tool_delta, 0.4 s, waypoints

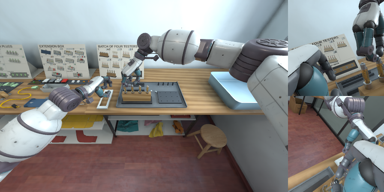R -79 389 490, -1 100 1, -87 0 -49, 4, tips 24 40 134, 26 76 136, 9 54 93. L -217 410 471, 39 80 45, -7 51 -86, 10, tips 24 -36 133, 26 -80 135, 9 -54 93. Base. Head 0 45. Camera 544, 0 71 71, 100 0 0

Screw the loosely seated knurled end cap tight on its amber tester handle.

R502504500500503396501t500500500i500499500m500500500 L500500499500500500501t500500500i500500500m500500500 B500500500
